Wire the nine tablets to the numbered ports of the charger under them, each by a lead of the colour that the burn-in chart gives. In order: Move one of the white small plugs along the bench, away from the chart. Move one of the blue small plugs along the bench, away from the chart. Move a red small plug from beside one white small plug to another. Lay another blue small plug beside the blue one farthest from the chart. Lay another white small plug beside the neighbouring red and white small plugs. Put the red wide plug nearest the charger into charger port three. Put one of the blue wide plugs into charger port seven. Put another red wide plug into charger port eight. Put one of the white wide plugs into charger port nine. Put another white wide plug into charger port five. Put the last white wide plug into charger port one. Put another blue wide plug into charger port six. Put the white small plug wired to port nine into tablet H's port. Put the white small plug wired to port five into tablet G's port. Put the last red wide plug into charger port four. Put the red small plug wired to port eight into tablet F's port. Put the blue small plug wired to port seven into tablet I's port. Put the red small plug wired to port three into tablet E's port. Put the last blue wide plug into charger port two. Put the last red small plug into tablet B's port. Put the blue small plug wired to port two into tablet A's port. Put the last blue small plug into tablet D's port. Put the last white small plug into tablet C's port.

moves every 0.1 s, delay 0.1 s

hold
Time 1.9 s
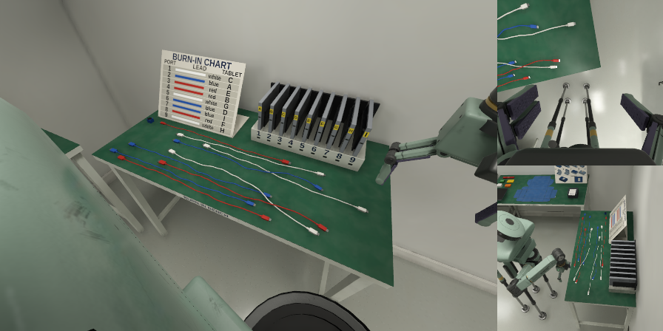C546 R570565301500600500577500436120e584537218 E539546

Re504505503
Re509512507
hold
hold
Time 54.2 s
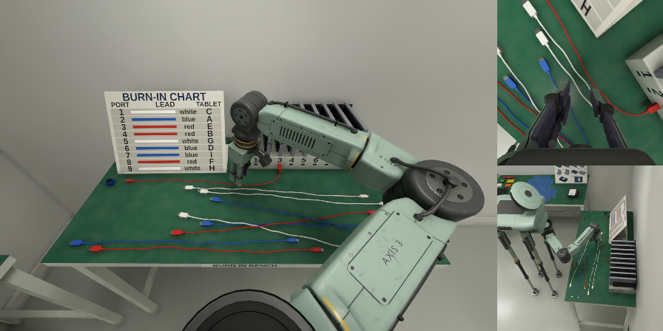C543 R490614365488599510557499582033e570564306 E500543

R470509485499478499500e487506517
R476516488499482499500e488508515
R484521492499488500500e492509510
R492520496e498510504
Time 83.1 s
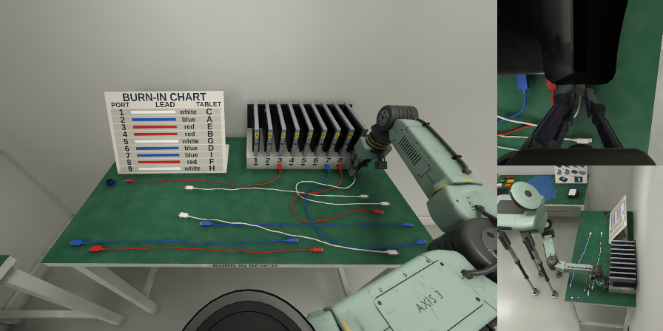C543 R597627387500598521600501499015e583573285 E500543

R500499510
R500499510
R500499510
hold
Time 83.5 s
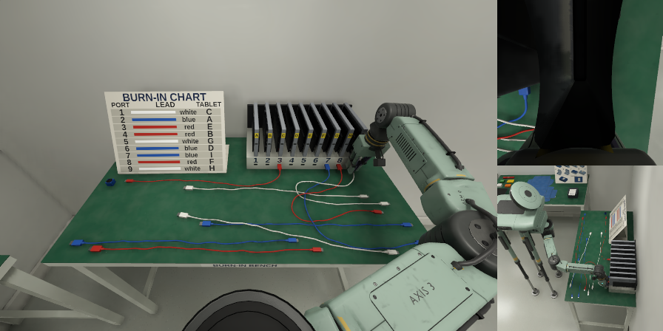C543 R597627389499598520600501499015e582574288 E500543

R500500506
R500500503
R500500501
hold
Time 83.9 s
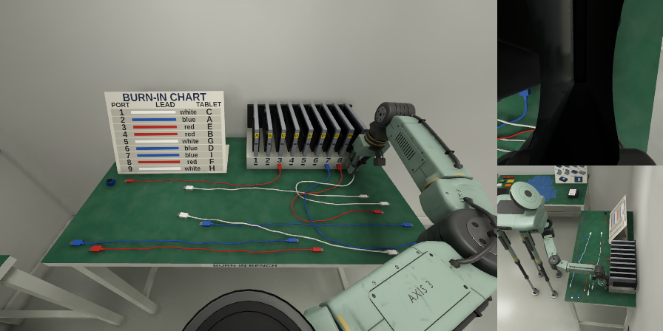C543 R598627389500598520600501499015e582574288 E500543

R499499501
hold
hold
R500499501501500500518
hold
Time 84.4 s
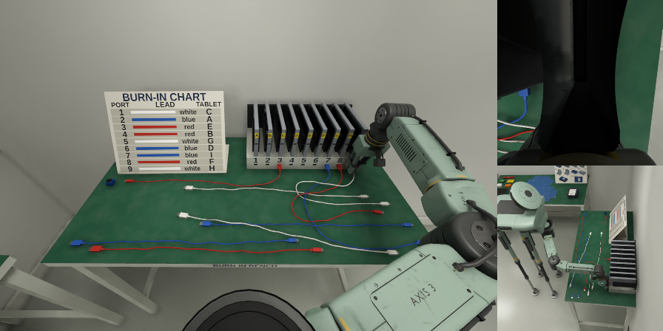C543 R597627389500598521600500499015e582574287 E500543

hold
hold
hold
hold
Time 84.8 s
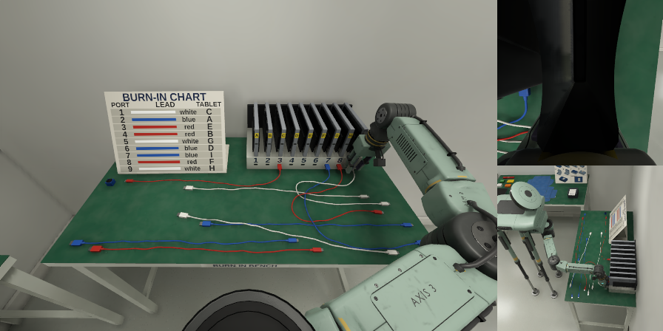C543 R598627389500598522600500499033e582574287 E500543

R498494497
R496483490500499500500e503487491
R485475486499495500500
R466476485499490500500
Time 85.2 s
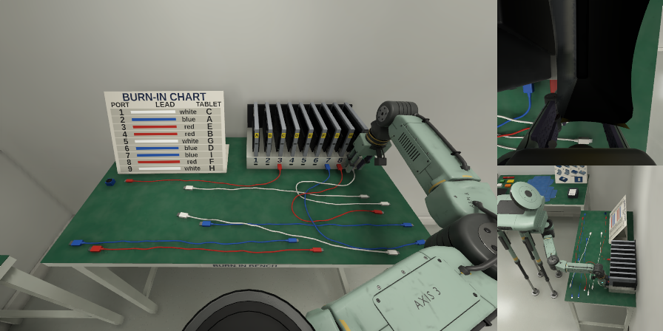C543 R597623387500598522600500499033e583571285 E500543

R451484489499486500500
R442492492499483500500e501495497
R438497494499482501500e499495503
R439500495498482501500e498499506
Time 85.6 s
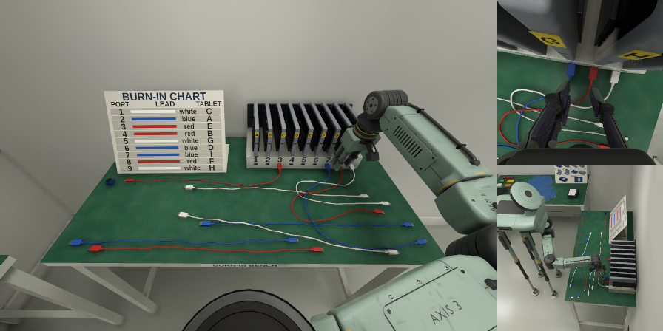C543 R577616382496598521598500519033e584567280 E500543

R439500496498482500500e496500512
R438499496499481500500e495499514
R439499495499482500500e494498515
R439499495499482500500e492498519
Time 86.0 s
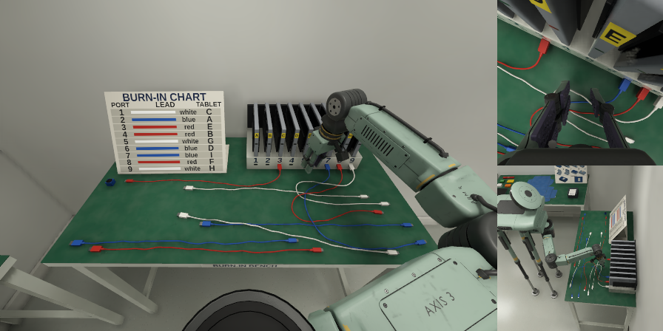C543 R551616380492598517589500545033e583567284 E500543

R439499495498482500500e490500523
R438499495498482500500e487499527
R439499496499482500500e485498528
R439499496499482500500e483498529
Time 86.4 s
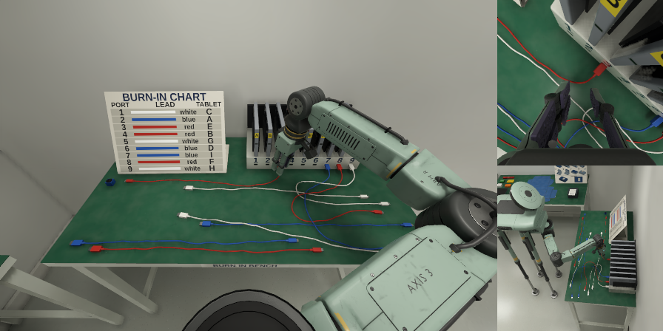C543 R524615378489599513574500567033e578566294 E500543

R441499495499482500500e480499531
R439499495499482500500e477498532
R440499495500482500500e473497533
R439499495500482500500e469497534
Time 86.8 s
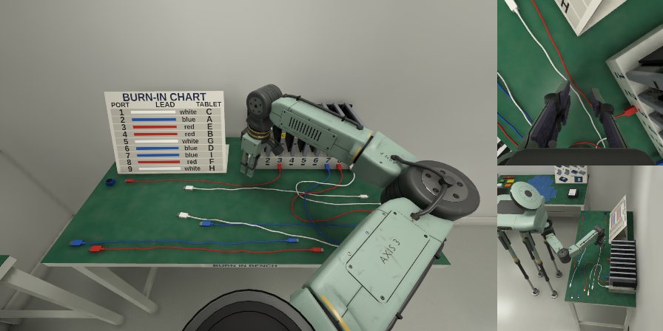C543 R497614376487599508553500585033e569564308 E500543

R439499495500483500500e466499534
R440499495500483500500e463500533
R442501495500483500500e462500530
R447504496500484499500e461500527
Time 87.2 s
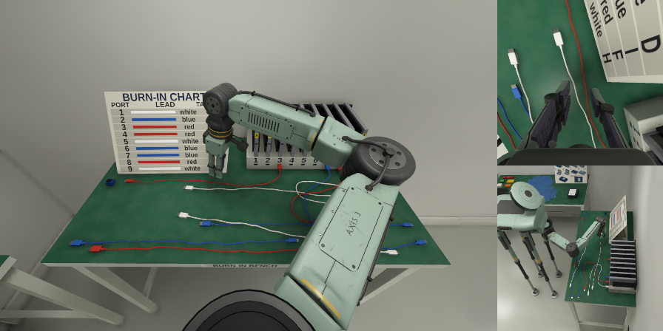C543 R470614373486599504528500596033e554563323 E500543

R456510497500487500500e468505521
R468518498500490500500
R482522498500494500500
R493520500
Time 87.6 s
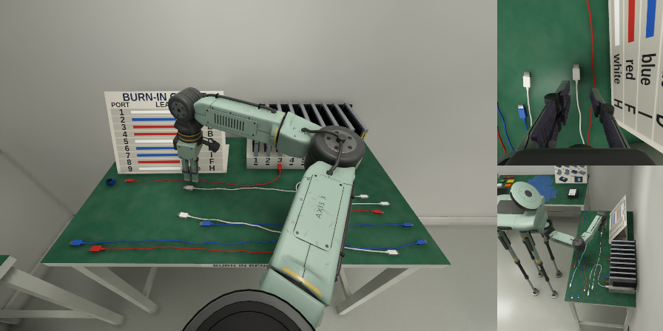C543 R451619372487599500508501600033e540565332 E500543

R499514500
hold
hold
R500500500
